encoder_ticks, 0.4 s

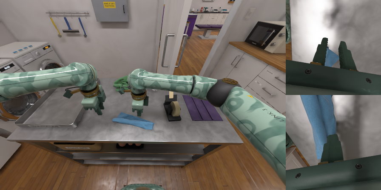R joints 89 8 -89 85 121 -109 28, 452 19 45, -11 0 -99, 99 -9 -11, 0. L joints 99 49 -95 114 121 -104 8, 448 213 82, -1 1 -100, 100 1 -1, 24. Torso joints 299. Base. Head 0 45. Camera 163 0 477, 71 0 -71, 0 -100 0
3058,2140,1035,3021,3429,804,2363,0,3170,2606,969,3342,3426,863,2137,24,299,0,0,2048,2048,2560

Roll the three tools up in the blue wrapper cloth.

3059,2148,1034,3031,3430,806,2370,0,3170,2606,969,3341,3426,863,2137,24,299,0,0,2048,2047,2560
